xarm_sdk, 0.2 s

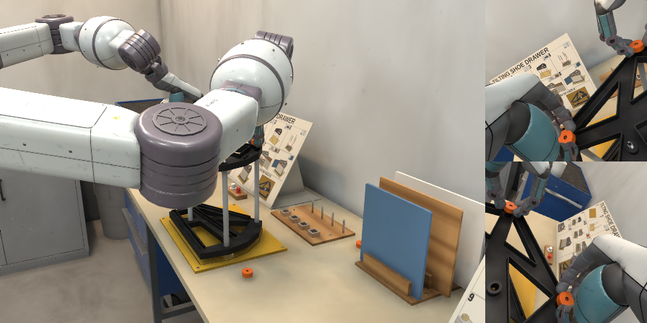R 808 -21 275, -1 -1 -100, 35 94 -1, 13, tips 20 42 152, 34 76 154, 8 75 153. L 677 158 276, -1 1 -100, -98 -19 0, 13, tips 23 -42 152, 34 -77 154, 9 -75 153. Base. Camera 330 -981 547, 40 87 -30, 91 -42 -1
right.set_servo_cartesian([807.9, -21.3, 275.3, -179.2, -0.1, 159.3])
right.set_gripper_position(95)
right.move_thumb(20.2, 42.0, 151.8)
right.move_index(34.0, 76.0, 154.0)
right.move_middle(8.5, 75.2, 153.3)
left.set_servo_cartesian([676.9, 158.0, 275.7, 179.7, 0.6, -79.1])
left.set_gripper_position(96)
left.move_thumb(23.3, -42.3, 151.8)
left.move_index(33.6, -76.6, 153.8)
left.move_middle(8.7, -75.5, 153.2)
base.move(0.0, 0.0, 0.0)

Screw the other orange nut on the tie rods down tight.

right.set_servo_cartesian([807.8, -19.7, 275.9, -179.7, -0.1, 137.3])
right.set_gripper_position(0)
right.move_thumb(25.0, 69.4, 140.8)
right.move_index(30.9, 60.2, 149.0)
right.move_middle(7.5, 61.3, 147.3)
left.set_servo_cartesian([677.0, 159.2, 276.7, 179.8, -0.2, -101.1])
left.set_gripper_position(0)
left.move_thumb(25.0, -69.1, 140.9)
left.move_index(31.6, -61.7, 148.9)
left.move_middle(7.7, -61.2, 147.5)
